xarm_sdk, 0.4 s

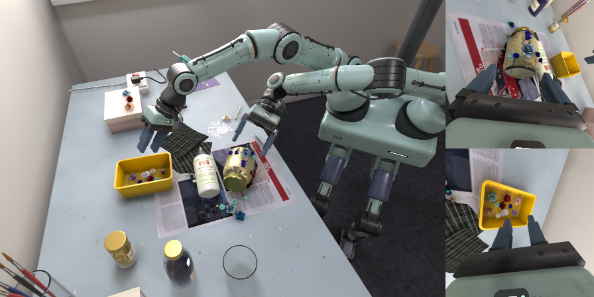R 501 -586 145, 48 -35 -81, 78 -27 57, 34. L 299 -356 74, 84 -9 -54, 19 -88 44, 94. Camera 890 -107 679, -62 -37 -69, -47 88 -5
right.set_servo_cartesian([500.8, -586.2, 145.1, 144.8, 8.1, 65.3])
right.set_gripper_position(308)
left.set_servo_cartesian([299.4, -356.0, 73.6, 141.0, -45.9, 42.4])
left.set_gripper_position(850)

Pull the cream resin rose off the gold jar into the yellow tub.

right.set_servo_cartesian([487.7, -576.3, 198.6, 144.8, 8.1, 65.3])
left.set_servo_cartesian([298.0, -317.2, 92.1, 144.0, -46.0, 34.1])
